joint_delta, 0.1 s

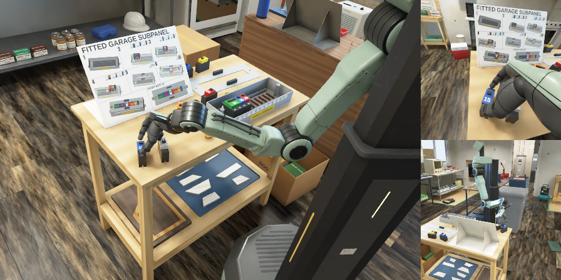R joints -95 20 96 -35 -85 90, 142 643 74, -7 49 -87, 99 14 0, 31, tips 20 22 149, 20 91 150, 7 52 89, -13 49 79. Torso joints 608. Base. Camera -681 572 797, 75 -14 -64, -9 -99 10

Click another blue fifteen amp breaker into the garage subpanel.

R500500488499511507487t500509500i500489500m500500500r500500500 B500500500
